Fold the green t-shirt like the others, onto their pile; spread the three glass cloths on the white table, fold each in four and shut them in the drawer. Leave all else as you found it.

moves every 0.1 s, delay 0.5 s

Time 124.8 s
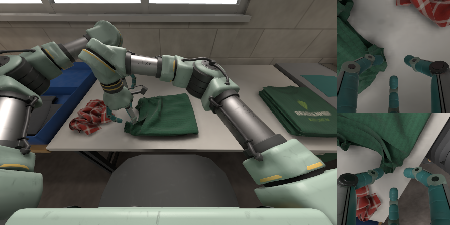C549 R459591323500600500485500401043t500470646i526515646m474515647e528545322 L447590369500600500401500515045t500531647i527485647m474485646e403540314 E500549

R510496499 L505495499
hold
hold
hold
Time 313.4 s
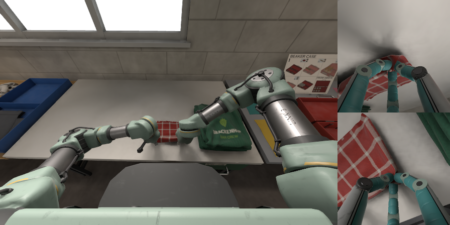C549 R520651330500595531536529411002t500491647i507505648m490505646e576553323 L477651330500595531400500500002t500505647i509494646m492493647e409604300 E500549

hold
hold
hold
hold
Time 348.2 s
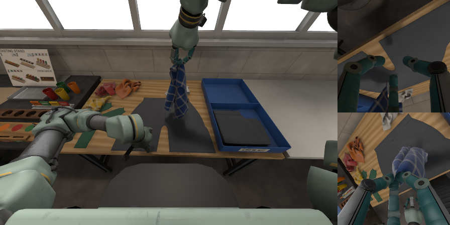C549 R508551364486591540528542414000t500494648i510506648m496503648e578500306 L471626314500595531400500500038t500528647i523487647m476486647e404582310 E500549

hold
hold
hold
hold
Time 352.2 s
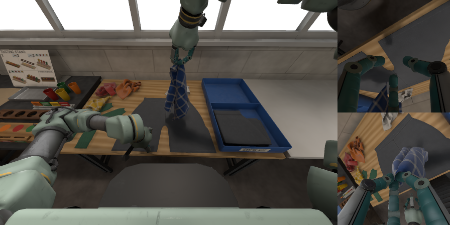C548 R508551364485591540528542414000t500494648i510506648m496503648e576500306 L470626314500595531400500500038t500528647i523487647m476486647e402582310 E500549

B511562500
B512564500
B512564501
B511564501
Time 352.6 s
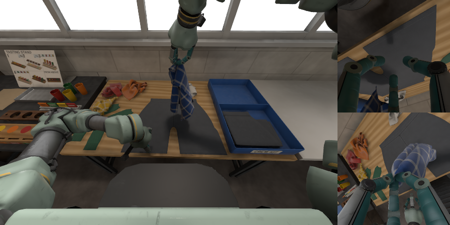C548 R507551364486591539528542414000t500494648i510506648m496503648e577500306 L470626314500595531400500500038t500528647i523487647m476486647e403582310 E500549

B511561501
B510556500
B509549500
B507543500
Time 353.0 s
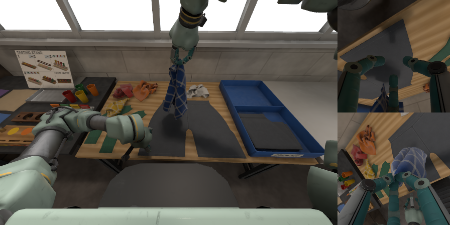C548 R508551364486591540528542414000t500494648i510506648m496503648e578500306 L471626314500595531400500500038t500528647i523487647m476486647e404582310 E500549

B506535500
B505526500
B503516501
hold
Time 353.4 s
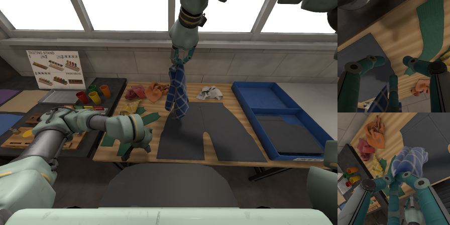C549 R508551364486591539528542414000t500494648i510506648m496503648e580500306 L472627314501595531400501500038t500528647i523487647m476486647e405582310 E500549

hold
hold
B500500500
R497498499e494504501 L498498499e497502500
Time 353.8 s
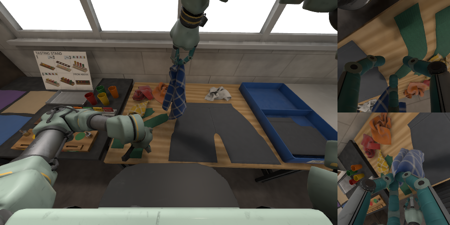C549 R509551364486591540528542414000t500494648i510506648m496503648e580500306 L472627314501595531400500500038t500528647i523487647m476486647e406582310 E500549

Re495507499 Le499500503
Re495511497 Le500499506
Re495512497 Le501499507
R502499498e494512497 L502499499e501499507
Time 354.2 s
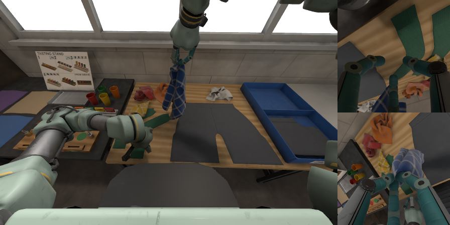C549 R509551364486591540528542414000t500494648i510506648m496503648e579500306 L472626314500595531400500500038t500528647i523487647m476486647e404582310 E500549

Re495511498 Le501500505
hold
hold
hold
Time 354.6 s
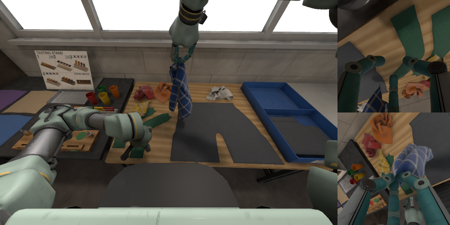C549 R508548364486591540528542414000t500494648i510506648m496503648e578499305 L471623314501595531400500500038t500528647i523487647m476486647e405578312 E500549

hold
hold
hold
hold
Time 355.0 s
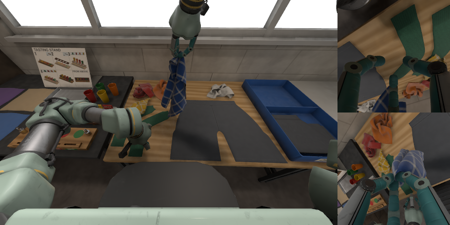C549 R508543364486591540528542414000t500494648i510506648m496503648e576497304 L471619314500595531400500500038t500528647i523487647m476486647e404573313 E500549

hold
hold
hold
hold
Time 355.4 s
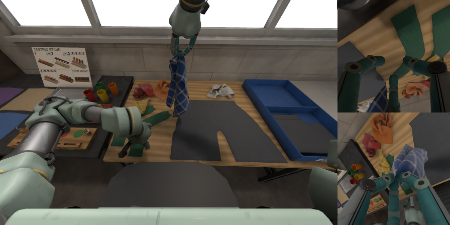C549 R508543364486591540528542414000t500494648i510506648m496503648e577497304 L471618314500595531400500500038t500528647i523487647m476486647e405573313 E500549

hold
hold
hold
hold
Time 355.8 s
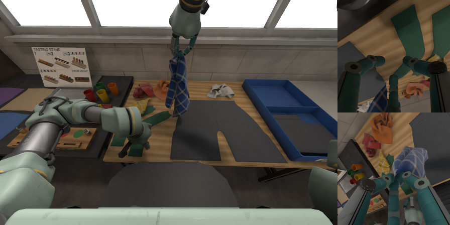C549 R508543364486591540528542414000t500494648i510506648m496503648e577497304 L471619314500595531400500500038t500528647i523487647m476486647e405573313 E500549

hold
hold
hold
hold
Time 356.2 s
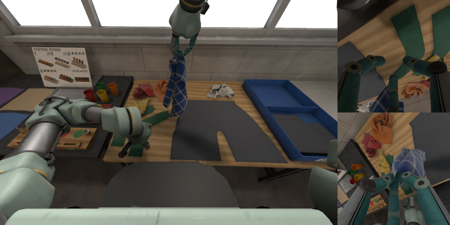C549 R508543364486591540528542414000t500494648i510506648m496503648e577497304 L471619314500595531400500500038t500528647i523487647m476486647e405573313 E500549

hold
L498498507t500508500i508496500m493496500
L495497517t500512500i511494500m490495500
L491495530t500510500m491495500
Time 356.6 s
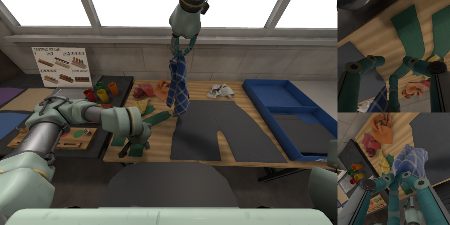C549 R508543364486591540528542414000t500494648i510506648m496503648e577497304 L471619314500595531400500500038t500528647i523487647m476486647e405573313 E500549

L488494541e484514487
L486494548e486516487
L484496550e490517488
L484496551e495515491
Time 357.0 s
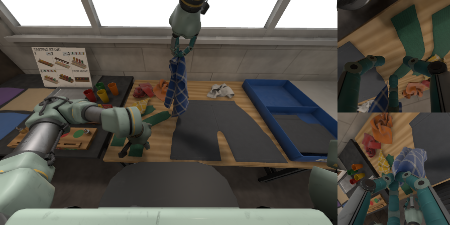C549 R508543364486591540528542414000t500494648i510506648m496503648e577497304 L471619315500595531400500500041t500529647i524486647m475485647e404573313 E500549

L484497551e500514494
L485497551e503515496
L485498551e506515498
L485499551e510516500
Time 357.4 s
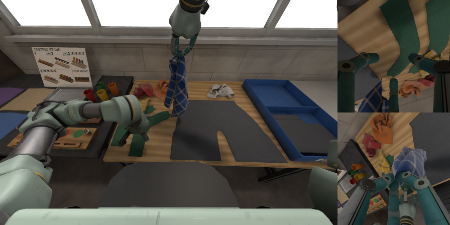C549 R508543364486591540528542414000t500494648i510506648m496503648e577497304 L468617327500595530400500500061t500539647i534481647m467481647e400576310 E500549

L484500551502500499500e513516501
L485502551e515518501
L485505551503500498500
L485509550504500498500
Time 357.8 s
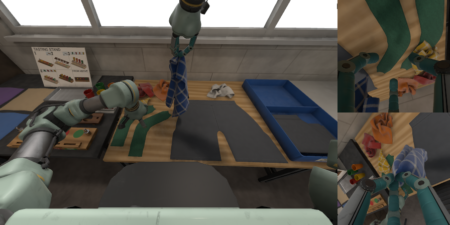C549 R508543364486591540528542414000t500494648i510506648m496503648e577497304 L463616344500595530400500500062t500539647i534481647m466481647e398580307 E500549

L485513549504500497500
L485516547504500497500
L486518546504501497500
L489517539504501498500
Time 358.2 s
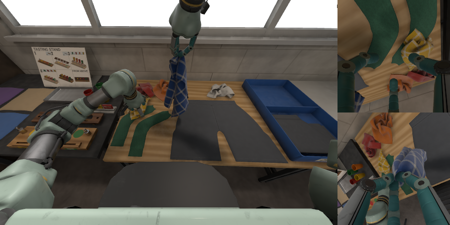C549 R508543364486591540528542414000t500494648i510506648m496503648e577497304 L457617361501595531400501500062t500539647i534481647m466480647e401585307 E500549

L492513530
L496507518503500499500
hold
hold
